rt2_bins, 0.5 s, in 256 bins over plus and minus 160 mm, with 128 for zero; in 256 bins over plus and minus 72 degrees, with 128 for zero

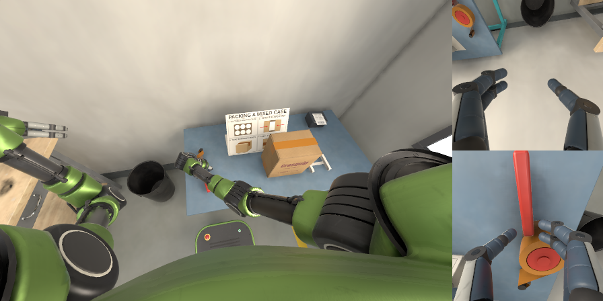R 482 68 70, 1 0 -100, -17 99 0, 35, tips 0 -27 145, 12 26 146, -12 26 146. L 511 518 560, 53 -6 -84, 22 97 6, 66, tips 0 42 146, 12 -41 147, -12 -41 147. Base. Camera 101 -9 958, 51 -9 -86, -17 -99 0

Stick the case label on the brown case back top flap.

0 170 92 194 137 114 118 183 128 128 128 128 128 128 128 128 128 128 128 128 128 128 128 121 128 128 128 128 128 128 128 128 128 128 128 128
